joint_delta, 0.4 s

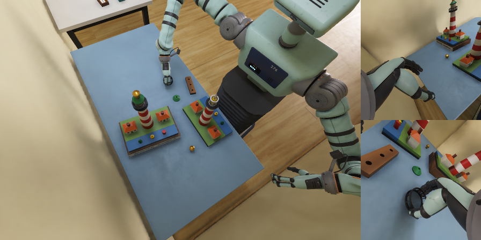R joints 27 108 -49 120 135 -23 -51, 391 -364 24, 0 0 -100, 63 78 0, 45, tips 13 11 104, 18 70 105, 3 68 105. L joints 17 63 32 122 131 -110 59, 413 333 221, -13 -41 -90, -96 30 0, 59, tips 12 -4 104, 18 -76 105, 4 -75 105. Torso joints 164. Base. Camera 749 113 819, -29 -27 -92, -76 65 5

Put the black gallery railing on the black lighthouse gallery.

R546556575564504419637485t501513499i499492500m501495500 L501500499500499500500501t500500500i500500500m500500500 B500500500
